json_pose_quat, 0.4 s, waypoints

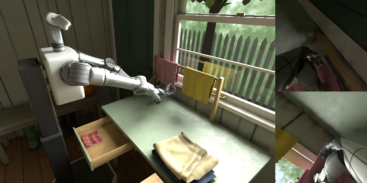R 903 -81 944, 88 5 47, 47 3 -88, 56, tips 13 16 134, 25 88 135, 6 90 135, -11 90 131. L 906 126 941, 88 -4 47, -47 3 88, 61, tips 12 -12 134, 25 -89 135, 7 -90 135, -12 -90 131. Base. Camera -84 -1036 1598, 48 75 -46, 84 -55 -2
{"right": {"position": [0.903, -0.081, 0.944], "rotation": [0.622, -0.375, 0.354, -0.589], "gripper": 0.056, "thumb": [0.013, 0.016, 0.134], "index": [0.025, 0.088, 0.135], "middle": [0.006, 0.090, 0.135], "ring": [-0.011, 0.090, 0.131]}, "left": {"position": [0.906, 0.126, 0.941], "rotation": [0.622, 0.372, 0.356, 0.590], "gripper": 0.061, "thumb": [0.012, -0.012, 0.134], "index": [0.025, -0.089, 0.135], "middle": [0.007, -0.090, 0.135], "ring": [-0.012, -0.090, 0.131]}, "base": [0.000, 0.000, 0.000]}

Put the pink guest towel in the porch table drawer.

{"right": {"position": [0.906, -0.081, 0.948], "gripper": 0.037, "thumb": [0.014, 0.032, 0.131], "index": [0.024, 0.077, 0.135], "middle": [0.006, 0.081, 0.135], "ring": [-0.011, 0.081, 0.131]}, "left": {"position": [0.908, 0.125, 0.945], "gripper": 0.047, "thumb": [0.014, -0.018, 0.134], "index": [0.025, -0.081, 0.135], "middle": [0.007, -0.082, 0.135], "ring": [-0.012, -0.082, 0.131]}}
